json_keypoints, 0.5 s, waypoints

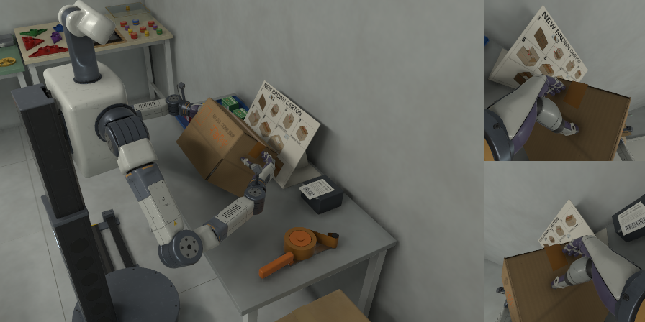R 523 -183 208, 10 99 0, 99 -10 -6, 69, tips 15 6 127, 21 90 126, 4 91 125, -13 98 122, -28 98 106. L 548 131 203, -9 -100 0, -99 9 11, 85, tips 14 3 124, 21 -97 126, 4 -98 126, -13 -98 122, -28 -98 106. Base. Camera -227 -1250 1154, 44 67 -59, 84 -55 0
{"right": {"points": [511.0, -302.9, 207.8, 478.8, -179.0, 210.7, 567.4, -188.0, 205.8], "thumb": [15.1, 6.3, 127.3], "index": [20.9, 89.6, 126.5], "middle": [3.6, 91.4, 125.0], "ring": [-12.6, 97.6, 121.6], "little": [-28.2, 97.6, 105.8]}, "left": {"points": [558.8, 250.4, 203.7, 496.3, 135.4, 209.1, 600.6, 126.4, 197.4], "thumb": [14.1, 2.9, 123.9], "index": [21.0, -97.0, 125.5], "middle": [3.8, -97.8, 125.6], "ring": [-12.6, -98.0, 121.9], "little": [-28.1, -98.0, 105.7]}, "base": [0.0, 0.0, 0.000]}

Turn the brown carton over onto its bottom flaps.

{"right": {"points": [505.2, -306.5, 153.5, 477.5, -183.7, 181.5, 553.0, -190.1, 125.3], "thumb": [14.8, 2.0, 126.9], "index": [21.0, 91.5, 126.3], "middle": [3.6, 94.4, 125.8], "ring": [-12.7, 97.9, 121.5], "little": [-28.1, 98.0, 105.9]}, "left": {"points": [543.8, 230.9, 152.9, 494.2, 114.7, 186.5, 573.6, 107.8, 120.4], "thumb": [16.9, 1.5, 124.9], "index": [21.4, -97.3, 125.3], "middle": [3.7, -97.1, 126.0], "ring": [-12.6, -98.2, 122.0]}, "base": [0.0, -0.2, 0.000]}
